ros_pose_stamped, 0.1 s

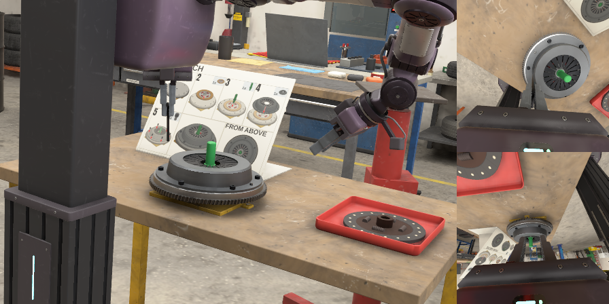R 352 -274 987, 0 71 -71, -100 0 0, 30. L 314 101 1003, 4 -5 -100, 57 -82 6, 5. Base. Camera -891 -815 1296, 83 51 -24, 54 -84 9
right_pose: {position: {x: 0.3518, y: -0.2737, z: 0.9874}, orientation: {x: -0.653, y: 0.654, z: 0.269, w: 0.272}}
right_gripper: {position: 0.0296}
left_pose: {position: {x: 0.3136, y: 0.1013, z: 1.0025}, orientation: {x: 0.954, y: 0.298, z: 0.009, w: 0.031}}
left_gripper: {position: 0.0053}
base: {forward: 0.0000, left: 0.0000, turn_left: 0.000}

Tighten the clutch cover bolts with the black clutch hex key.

right_pose: {position: {x: 0.3519, y: -0.2727, z: 0.9868}, orientation: {x: -0.653, y: 0.654, z: 0.268, w: 0.271}}
left_pose: {position: {x: 0.3104, y: 0.1134, z: 0.9740}, orientation: {x: 0.947, y: 0.322, z: 0.003, w: 0.001}}
left_gripper: {position: 0.0000}
base: {forward: -0.0002, left: -0.0001, turn_left: 0.000}
